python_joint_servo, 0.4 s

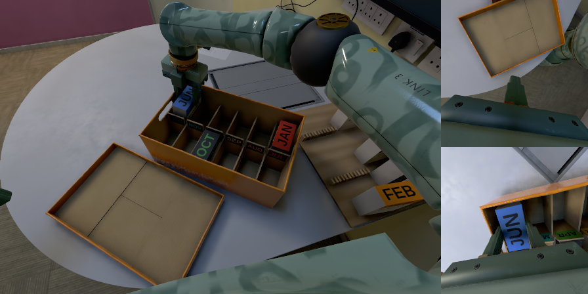R joints 97 0 -99 49 120 -90 110, 617 -4 125, 5 7 -100, -57 -82 -9, 45. L joints 97 88 -82 131 140 -106 4, 339 325 224, -8 -24 -97, -95 -27 14, 0. Torso joints 272. Base. Head -11 57. Camera 162 -14 543, 53 -11 -84, -20 -98 0
right.servo_j([1.685, 0.003, -1.722, 0.851, 2.098, -1.579, 1.925])
right.gripper.move(0.045)
left.servo_j([1.701, 1.530, -1.427, 2.287, 2.450, -1.852, 0.069])
left.gripper.move(0.000)
torso.move(0.272)
base.move(0.000, 0.000, 0.000)
head.move(-0.199, 1.001)

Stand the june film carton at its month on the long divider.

right.servo_j([1.648, -0.012, -1.725, 0.817, 2.066, -1.547, 1.896])
right.gripper.move(0.042)
left.servo_j([1.701, 1.531, -1.427, 2.287, 2.450, -1.851, 0.069])
